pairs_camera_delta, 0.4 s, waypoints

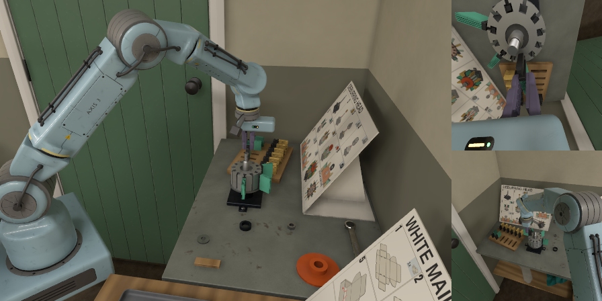R 62 -16 986, 1 88 47, -99 -7 15, 9. Camera 606, -1 -88 -47

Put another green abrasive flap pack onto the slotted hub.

position x=+1 y=-2 z=+5 rotation rx=+0.1 ry=+0.2 rz=+0.0 grip=-8
